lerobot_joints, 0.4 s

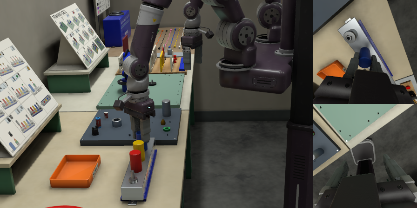R joints -20 11 30 113 0 26 20, 351 -80 155, 0 0 -100, 0 -100 0, 94. L joints 56 26 36 97 0 21 -164, 258 487 78, 0 0 -100, -95 32 0, 32. Torso joints 803. Base. Camera -443 1526 648, 49 -80 -35, -86 -50 -6
{"right_j1.pos": -20.4, "right_j2.pos": 11.1, "right_j3.pos": 29.9, "right_j4.pos": 113.1, "right_j5.pos": -0.1, "right_j6.pos": 26.0, "right_j7.pos": 20.4, "right_grip.pos": 100, "left_j1.pos": 56.3, "left_j2.pos": 25.9, "left_j3.pos": 35.8, "left_j4.pos": 96.8, "left_j5.pos": -0.3, "left_j6.pos": 21.3, "left_j7.pos": -164.4, "left_grip.pos": 34, "t1.pos": 803.0, "forward.pos": 0.0, "left.pos": 0.0, "turn_left.pos": 0.0}

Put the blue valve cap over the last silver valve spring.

{"right_j1.pos": -20.3, "right_j2.pos": 11.0, "right_j3.pos": 29.9, "right_j4.pos": 113.2, "right_j5.pos": 0.0, "right_j6.pos": 25.9, "right_j7.pos": 20.3, "right_grip.pos": 100, "left_j1.pos": 56.3, "left_j2.pos": 26.0, "left_j3.pos": 35.9, "left_j4.pos": 96.8, "left_j5.pos": -0.3, "left_j6.pos": 21.3, "left_j7.pos": -164.4, "left_grip.pos": 50, "t1.pos": 803.0, "forward.pos": 0.1, "left.pos": 0.0, "turn_left.pos": 0.0}
